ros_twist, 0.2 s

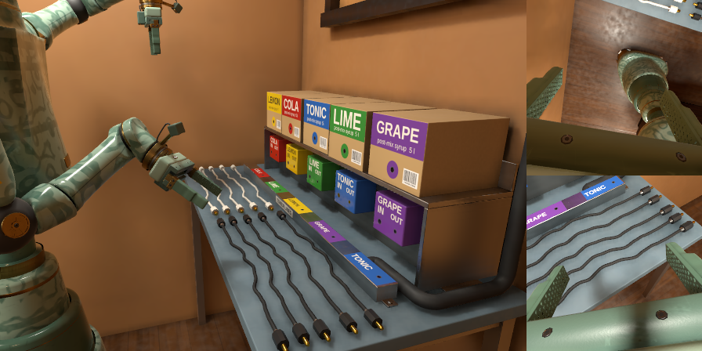R 436 -196 987, 70 -44 -57, -45 -88 13, 110. L 393 350 1303, 0 0 -100, 0 -100 0, 110. Base. Camera 291 -936 1253, 33 90 -28, 94 -34 -1

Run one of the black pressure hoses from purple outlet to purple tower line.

right_twist: {linear: {x: -0.114, y: -0.103, z: -0.091}, angular: {x: 0.68, y: 0.33, z: -0.94}}
right_gripper: {position: 0.110}
left_twist: {linear: {x: 0.000, y: 0.000, z: 0.000}, angular: {x: 0.00, y: 0.00, z: 0.00}}
left_gripper: {position: 0.110}
cmd_vel: {linear: {x: 0.000, y: 0.000}, angular: {z: 0.00}}
